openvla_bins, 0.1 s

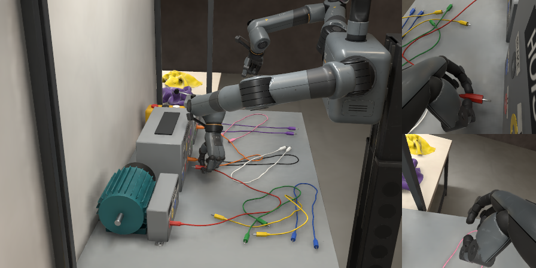R 194 -252 2185, -38 85 36, 38 -21 90, 10, tips 17 28 108, 26 64 109, 6 44 75, -13 40 67. L 6 125 1728, -39 80 46, -45 -60 66, 0, tips 14 -34 108, 25 -55 109, 6 -45 63, -14 -43 56. Base. Camera 847, 1 -92 -40

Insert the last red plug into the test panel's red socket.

128 128 128 128 128 128 26 128 128 128 128 128 128 128 128 128 128 128 128 128 128 128 128 128 128 2 128 128 128 128 128 128 128 128 128 128 128 128 128 128 128
